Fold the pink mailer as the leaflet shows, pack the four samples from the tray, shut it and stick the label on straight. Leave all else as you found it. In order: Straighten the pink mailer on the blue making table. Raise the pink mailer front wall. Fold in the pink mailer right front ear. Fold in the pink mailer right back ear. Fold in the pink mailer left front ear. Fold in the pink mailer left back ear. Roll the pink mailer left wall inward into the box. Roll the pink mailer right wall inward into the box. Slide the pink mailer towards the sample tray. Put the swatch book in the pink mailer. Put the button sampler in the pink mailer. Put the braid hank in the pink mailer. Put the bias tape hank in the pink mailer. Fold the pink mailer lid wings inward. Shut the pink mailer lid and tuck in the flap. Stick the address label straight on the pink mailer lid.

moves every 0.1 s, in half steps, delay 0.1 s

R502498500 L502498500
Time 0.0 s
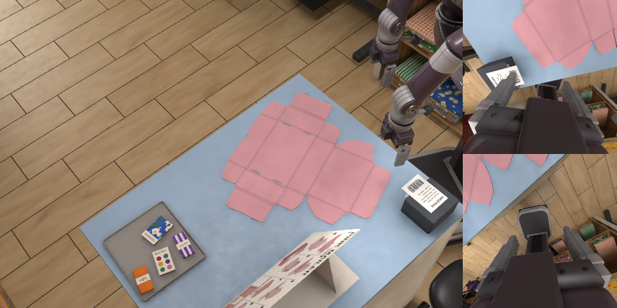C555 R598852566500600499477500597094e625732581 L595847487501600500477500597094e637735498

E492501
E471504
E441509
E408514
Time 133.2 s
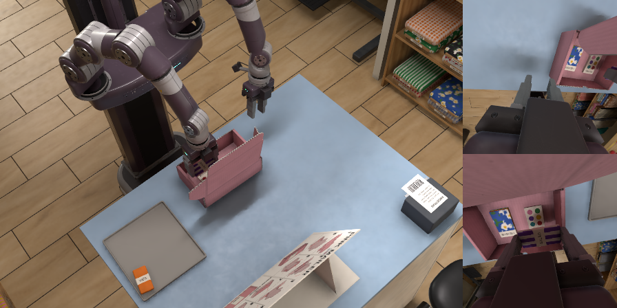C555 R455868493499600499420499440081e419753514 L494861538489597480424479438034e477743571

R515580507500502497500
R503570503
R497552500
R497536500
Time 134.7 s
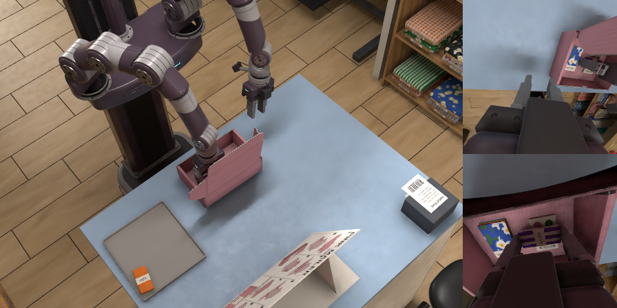C555 R458888494500600500420500440081e429770511 L494861537489597480424479438034e477743571

R497498500
hold
hold
R500498500500498500511
R500496500
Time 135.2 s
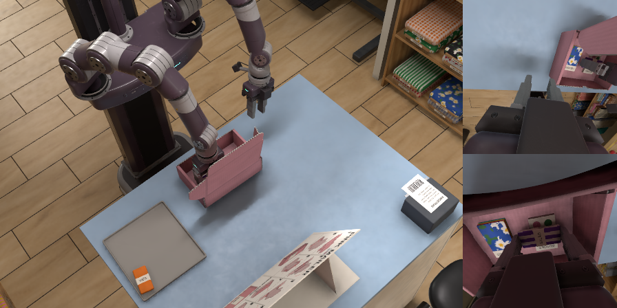C555 R458888494500600500420500440081e428769511 L494861537489597480424479438034e477743571

hold
R497494500
R497468500
R497438500
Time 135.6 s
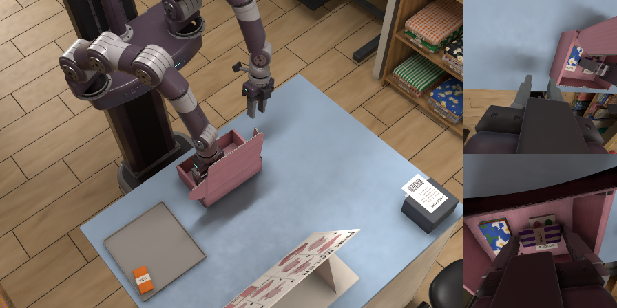C555 R458886494500600500420500440092e428769511 L494861537489597480424479438034e477743571

R500414500
R494406498502500501468
R467428484
R435460466500502500500
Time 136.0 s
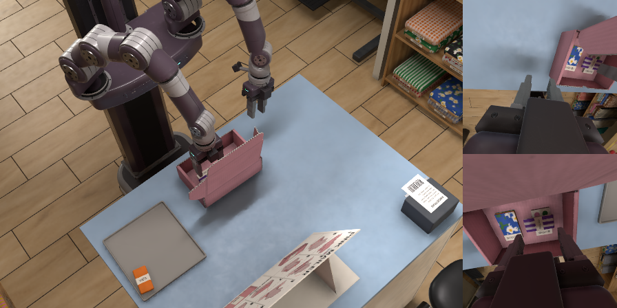C555 R457868493501600500420500440060e423756514 L494861538489597480424479438034e477743571

R416480455
R408490452497504500500
R412496444497506500500
R418498433496506499500
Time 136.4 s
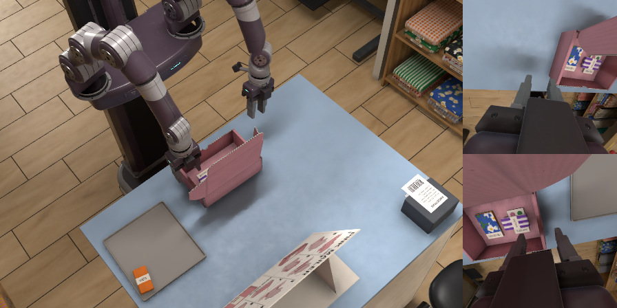C555 R439865483501600499419500441060e412749509 L494861537489597480424479438034e477743571

R425500424494508498500
R433504418494510498500
R445506412493510499500
R456508405493510499500
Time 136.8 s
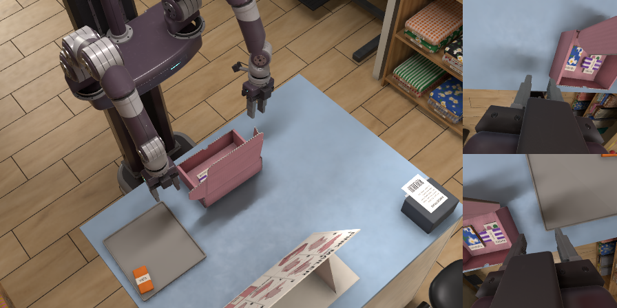C555 R424865466504600495415501447060e402749499 L494861537489597480424479438034e477743571

R465508400493508499500
R469508398493508497500
R472508395493508497500
R470510396493508499500
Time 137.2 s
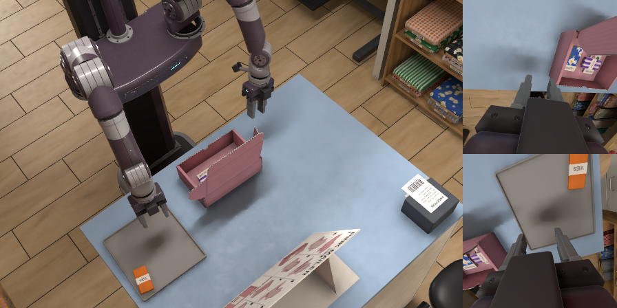C555 R418867444505599491412500452060e395755489 L494861537489597480424479438034e477743571

R470510396491510498500
R470510396493510497500
R472508395493508497500
R473508403491508498500
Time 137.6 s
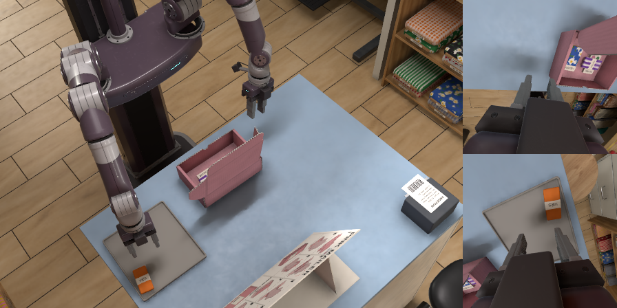C555 R412869421506599487409500458060e390766479 L494861537489597480424479438034e477743571

R484504441
R494500479
hold
hold
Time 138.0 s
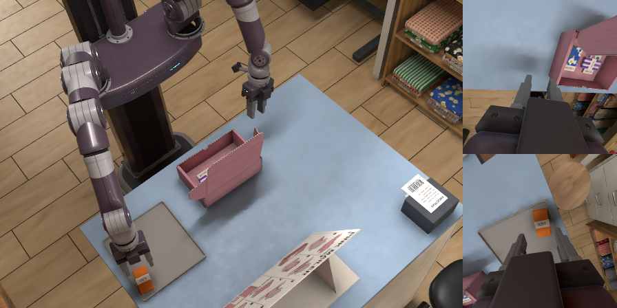C555 R409870410507599484408500460060e388775474 L494861537489597480424479438034e477743571

hold
hold
R502498501
R503498503
hold
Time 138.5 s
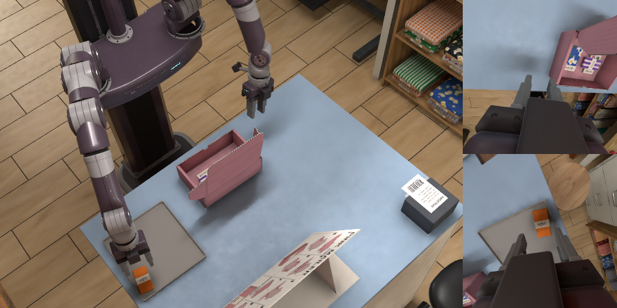C555 R409870410507598484408500460060e388775474 L494861537489597480424479438034e477743571

hold
hold
R496530502 L499500502500502500500
R493560499501500498500 L500500503
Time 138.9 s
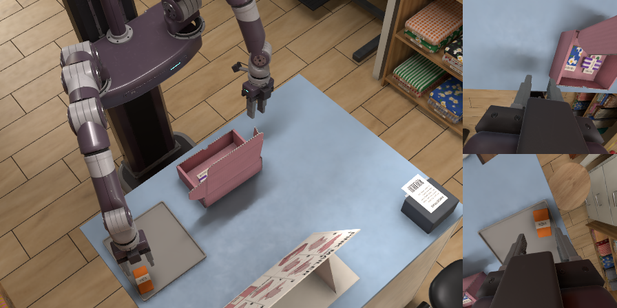C555 R409871410507598484408500460060e388775474 L494861537489597480424479438034e477743571

R495568496
R497558497
R497544500
R499528502
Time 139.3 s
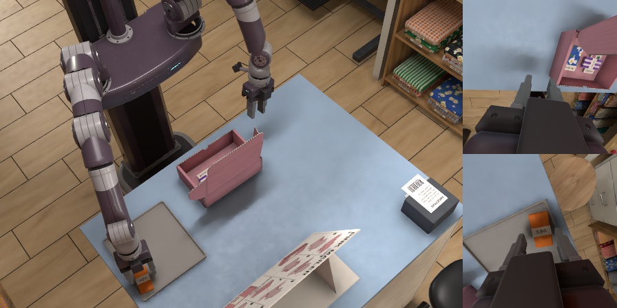C555 R408885409507599485408501460060e388786471 L494861537489597480424479439034e478743571

R500514503
hold
hold
hold
R500500503500500500460
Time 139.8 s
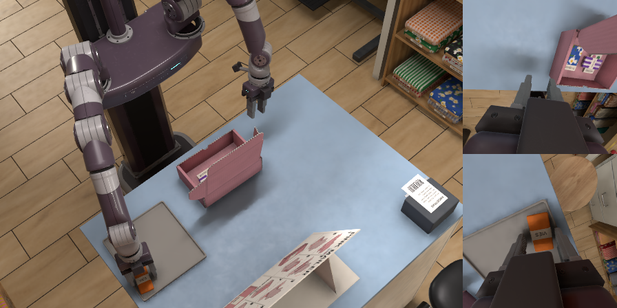C555 R408888409507599484408500460060e388789471 L494861537489597480424479439034e478743571

R500500503500500500460
R500500503500500500460
R500498503500500500490
R499490502500500500490
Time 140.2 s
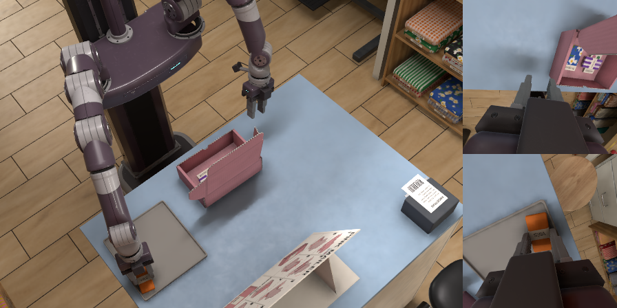C555 R409888409507599484408500460041e388790471 L494861537489597480424479439034e478743571

R499474502500500500490
R499462502
R500458503
R500468503
